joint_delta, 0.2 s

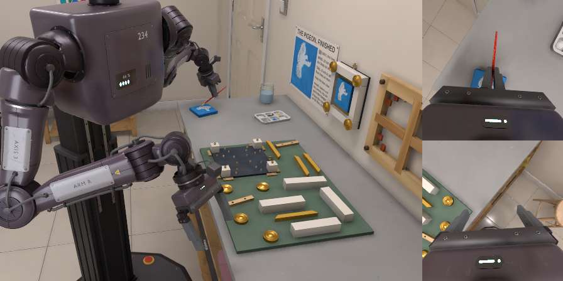R joints 1 24 -37 125 5 -88 39, 440 -95 145, 50 0 -87, 0 -100 0, 110. L joints -38 24 109 61 -69 -47 42, -124 760 81, 10 37 -92, 97 -25 0, 4. Torso joints 760. Base. Camera 792 -640 725, -49 73 -47, 83 56 1

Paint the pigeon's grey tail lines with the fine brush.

R501500499500500500501500 L486545487423544519464502 B500500500
